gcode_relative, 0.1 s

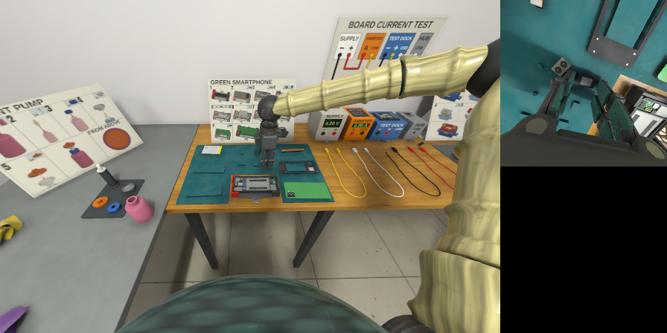R 666 -99 849, 0 0 -100, -100 -4 0, 41. Head -3 43. Camera 133 -5 1319, 73 -4 -68, -5 -100 0

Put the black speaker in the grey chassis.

G91 G1 X0.7 Y0.3 Z0.5 A0.0 B0.0 C0.0 S24.5
